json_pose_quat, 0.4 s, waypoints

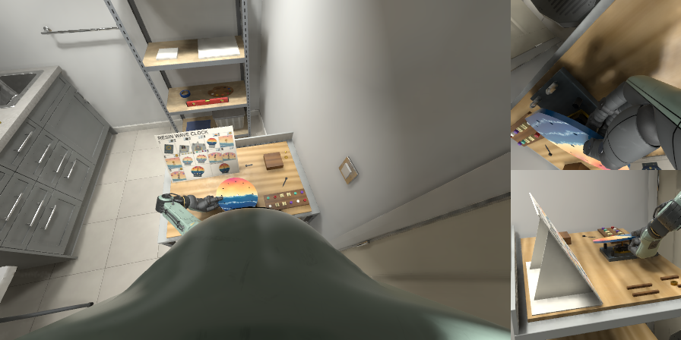R 460 169 103, 34 -94 0, 0 0 -100, 3, tips 20 44 148, 31 66 149, 8 66 148, -13 52 68. Base. Camera 100 -2 968, 53 -2 -85, -4 -100 0
{"arm": {"position": [0.460, 0.169, 0.103], "rotation": [0.123, -0.121, 0.697, -0.696], "gripper": 0.003, "thumb": [0.020, 0.044, 0.148], "index": [0.031, 0.066, 0.149], "middle": [0.008, 0.066, 0.148], "ring": [-0.013, 0.052, 0.068]}, "base": [0.000, 0.000, 0.000]}

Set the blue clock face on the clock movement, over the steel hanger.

{"arm": {"position": [0.459, 0.168, 0.087], "rotation": [0.123, -0.121, 0.698, -0.695], "gripper": 0.000, "thumb": [0.022, 0.074, 0.135], "index": [0.029, 0.056, 0.145], "middle": [0.007, 0.058, 0.145]}}
